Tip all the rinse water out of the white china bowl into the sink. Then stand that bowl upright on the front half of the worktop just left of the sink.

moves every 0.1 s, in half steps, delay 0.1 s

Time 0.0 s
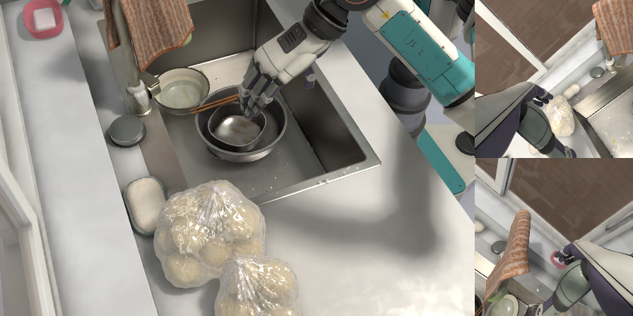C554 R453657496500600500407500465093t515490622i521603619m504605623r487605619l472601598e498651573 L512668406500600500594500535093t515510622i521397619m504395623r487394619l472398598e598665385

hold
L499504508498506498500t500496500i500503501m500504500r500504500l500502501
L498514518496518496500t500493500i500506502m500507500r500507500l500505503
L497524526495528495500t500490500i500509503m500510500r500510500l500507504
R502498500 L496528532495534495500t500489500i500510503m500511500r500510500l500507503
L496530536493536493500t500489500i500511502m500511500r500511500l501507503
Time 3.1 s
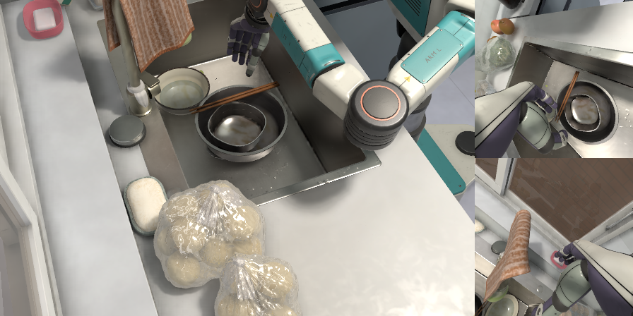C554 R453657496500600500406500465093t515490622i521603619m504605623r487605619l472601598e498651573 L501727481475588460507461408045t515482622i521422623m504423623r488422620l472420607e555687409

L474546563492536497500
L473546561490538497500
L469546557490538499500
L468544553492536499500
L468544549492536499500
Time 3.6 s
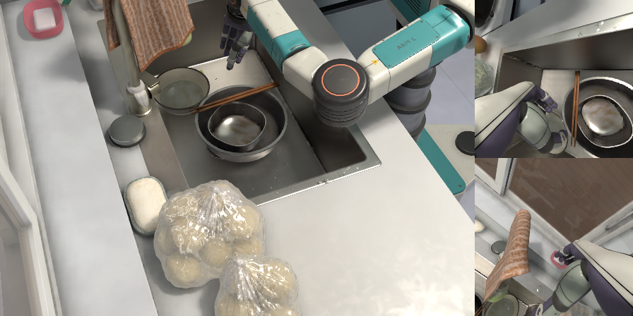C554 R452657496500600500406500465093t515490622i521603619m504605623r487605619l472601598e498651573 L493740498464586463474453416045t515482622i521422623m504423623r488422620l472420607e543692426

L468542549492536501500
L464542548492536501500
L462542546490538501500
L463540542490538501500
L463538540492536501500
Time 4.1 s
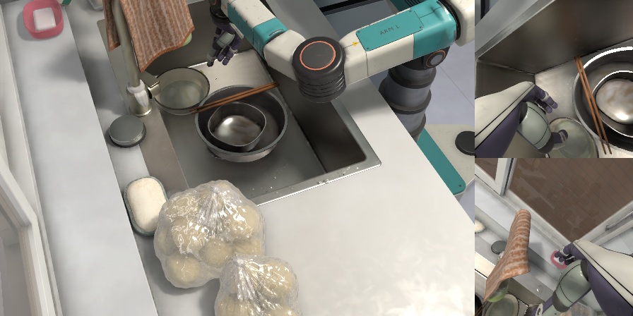C554 R452657496500600500406500465093t515490622i521603619m504605623r487605619l472601598e498651573 L482752511453583470447447434045t515482622i521422623m504423623r488422620l472420607e536694444

L466534534494532501500
L473528527494526503500
L482516514496516504500
L493504505
hold
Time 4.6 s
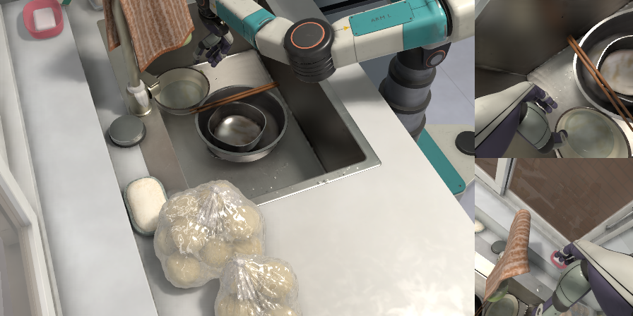C554 R452657496500600500406500465093t515490622i521603619m504605623r487605619l472601598e498651573 L475759518446581477434443451045t515482622i521422623m504423623r488422620l472420607e533696459

L502498500500500500500
Lm500501500r500501500l500501500
L498514498t500496500i500504500m500504500r500504500l500504501
L496536496t500495500i500505500m500505500r500505500
L495554493i500505500m500505500r500505500l500504501
L493560493t499500500i500501500m500501500l501503500e507522513
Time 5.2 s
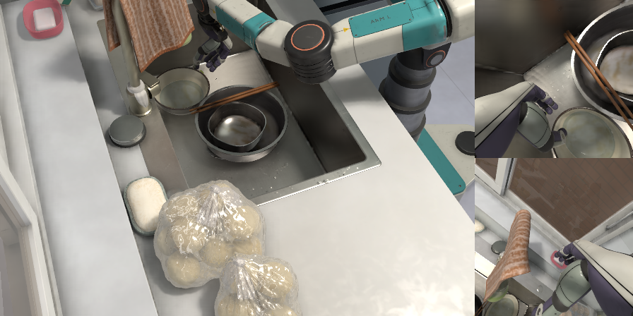C554 R452657496500600500407500465093t515490622i521603619m504605623r487605619l472601598e498651573 L474764517446581477434443451038t515479622i521426623m504427623r488426620l472424607e534698460

L493556493t501488497i500507499m500504499
L493548493t500499500i500501500m500501500r500501500l500501500
R500498500 L493532493t500497500i500502500m500502500
R496500498 L495514495t499504501i500498500m500499500
Li500499500
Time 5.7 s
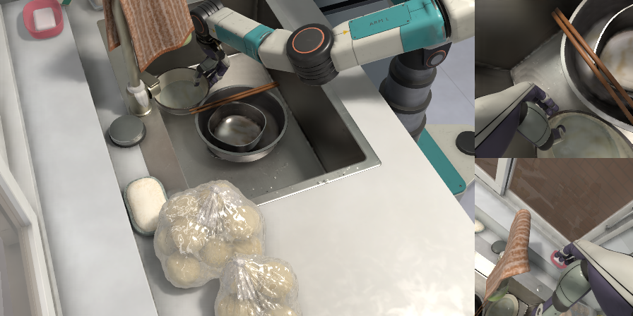C554 R453657496500600500406500465093t515490622i521603619m504605623r487605619l472601598e498651573 L472777516446581477434443451030t515474621i521430623m504430623r488428620l472427608e536704465

L500498500m500499500
Li500499500r500501500l500502500
Lt500497500i500502500m500503500r500505500l500505500
Lt500496500i500504500m500504500r500506500l500506500
Lt500496500m500504500r500506500l500506500
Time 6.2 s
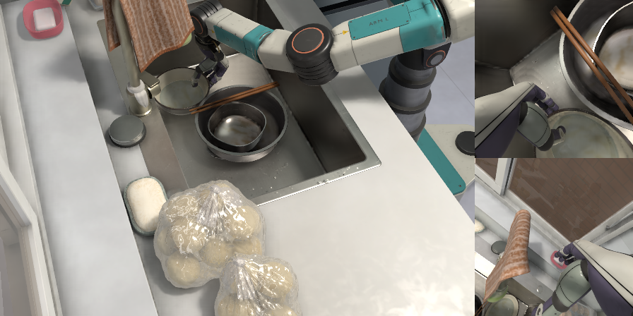C554 R452657496500600500407500464093t515490622i521603619m504605623r487605619l472601598e498651573 L472777516446581477434443451030t515475622i521430623m504430623r488431620l472430608e535704465

Lt500496500i500504500m500504500r500506500l500506500
Lt500497500i500504500m500504500r500506500
Lt500497500i500504500m500504500r500506500l500505500
Lt500496500i500504499m500504500r500506500l500504500
Li500505499m500504500r500506500l500504500
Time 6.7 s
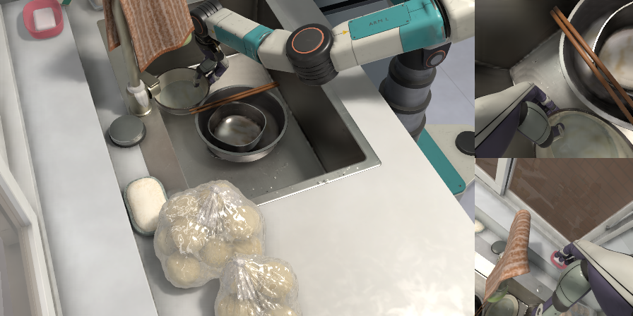C554 R452657496500600500407500464093t515490622i521603619m504605623r487605619l472601598e498651573 L472777516446581477434443451018t515469622i521436623m504437623r488441620l472438608e535704465

Lt500496500m500504500r500506500l500505500
Lt500496500i500501500m500504500r500505500l501505499
Lt500496500m500505500l501505499
Lt500496500m500499500
Lt500496500i500501500m500499500l500501500
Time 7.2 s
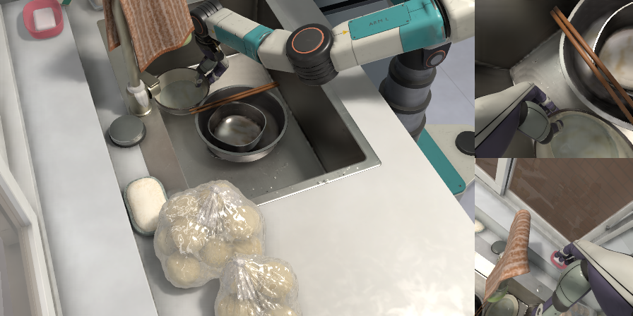C554 R452657496500600500407500465093t515490622i521603619m504605623r487605619l472601598e498651573 L472777516446581477434443451008t515464622i521440622m504442623r488448620l473446607e535704465

Lt500496500
Lt500496500
Lt500496500i500502499
Lt500498500i500504499
Lt500501500i500501500
